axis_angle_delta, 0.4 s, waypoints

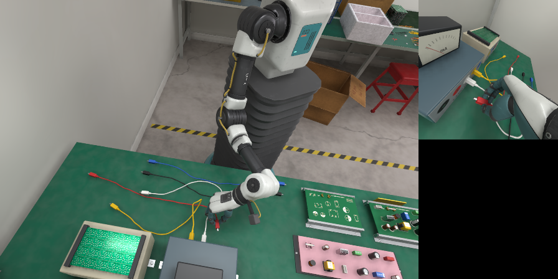R 395 -458 81, 18 -11 -98, -49 -87 1, 8, tips 16 36 124, 24 59 125, 6 58 125, -11 43 56, -22 42 51. Base. Camera 588 -650 870, -53 32 -78, 42 90 8

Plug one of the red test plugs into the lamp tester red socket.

position: 2.9 -1.3 -1.0; rotation: 0.04 0.03 -1.00 13.5; gripper: 0.0; thumb: 0.0 1.3 -0.4; index: -0.2 -0.7 -0.2; middle: 0.0 -0.6 -0.2; ring: 0.0 0.0 0.0; little: 0.0 0.0 0.0
base: 0.0 0.0 0.0
